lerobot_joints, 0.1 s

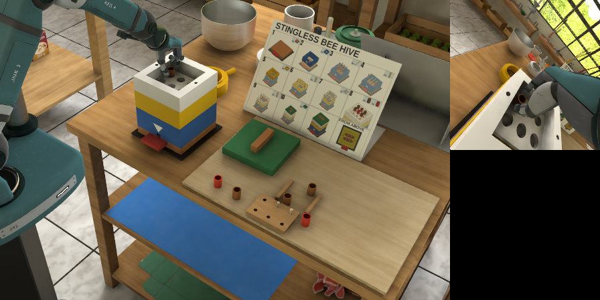R joints -90 30 100 9 -1, 46 622 202, 1 6 -100, -1 100 6, 14, tips 15 26 125, 15 68 126, 7 43 73. Torso joints 708. Base. Camera 904 -393 1053, -41 63 -66, 82 57 4
{"j1.pos": -90.0, "j2.pos": 30.2, "j3.pos": 100.3, "j4.pos": 9.2, "j5.pos": -0.8, "grip.pos": 15, "thumb_x.pos": 15.2, "thumb_y.pos": 26.3, "thumb_z.pos": 124.6, "index_x.pos": 15.4, "index_y.pos": 67.8, "index_z.pos": 125.7, "middle_x.pos": 6.6, "middle_y.pos": 43.2, "middle_z.pos": 72.8, "t1.pos": 708.3, "forward.pos": 0.0, "left.pos": 0.0, "turn_left.pos": 0.0}

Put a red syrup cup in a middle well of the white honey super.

{"j1.pos": -90.0, "j2.pos": 29.6, "j3.pos": 100.4, "j4.pos": 9.7, "j5.pos": -0.8, "grip.pos": 15, "thumb_x.pos": 15.7, "thumb_y.pos": 26.5, "thumb_z.pos": 124.6, "index_x.pos": 15.4, "index_y.pos": 67.6, "index_z.pos": 125.7, "middle_x.pos": 6.5, "middle_y.pos": 43.2, "middle_z.pos": 73.5, "t1.pos": 708.3, "forward.pos": 0.0, "left.pos": 0.0, "turn_left.pos": 0.0}
